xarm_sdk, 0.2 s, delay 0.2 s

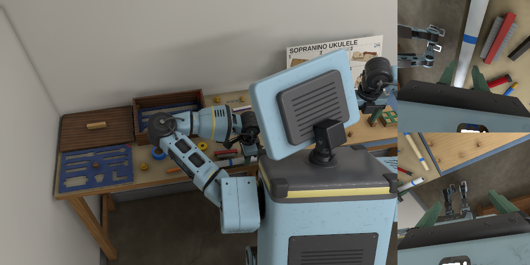R 322 -174 272, 0 0 -100, 0 -100 0, 110. L 351 176 27, 0 0 -100, 99 15 0, 40. Base. Camera -424 351 1183, 62 0 -79, -3 -100 -3
right.set_servo_cartesian([321.9, -173.8, 272.1, -180.0, 0.0, -0.1])
right.set_gripper_position(850)
left.set_servo_cartesian([351.4, 175.5, 26.5, -179.9, -0.1, 98.5])
left.set_gripper_position(308)
base.move(0.0, 0.0, 0.0)

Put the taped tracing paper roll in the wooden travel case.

left.set_servo_cartesian([351.7, 175.5, 17.8, -179.9, -0.1, 98.5])
left.set_gripper_position(161)
base.move(-0.2, 0.2, 0.0)
